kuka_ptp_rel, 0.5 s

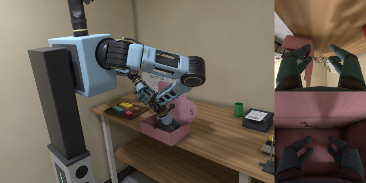R joints 70 40 -123 110 -156 58 13, 406 -152 826, 42 0 -91, 0 -100 0, 40, tips 19 -28 131, 19 28 131, -19 29 131, -19 -28 131. L joints 62 42 -89 76 119 -49 -162, 504 98 916, -1 -68 -73, 100 7 -7, 46, tips 19 31 132, 19 -31 132, -19 -31 131, -19 31 131. Torso joints 813. Base. Camera -396 -862 1410, 61 73 -31, 74 -66 -10

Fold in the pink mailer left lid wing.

R: PTP_REL {A1 -0.03, A2 -0.09, A3 0.01, A4 0.12, A5 -0.07, A6 0.25, A7 0.11}
R: GRIP(40.1)
R: SET_middle({middle_x 0.0, middle_y -1.0, middle_z -0.1})
L: PTP_REL {A1 0.01, A2 -2.17, A3 -1.33, A4 4.42, A5 -3.70, A6 4.41, A7 5.38}
L: GRIP(46.1)
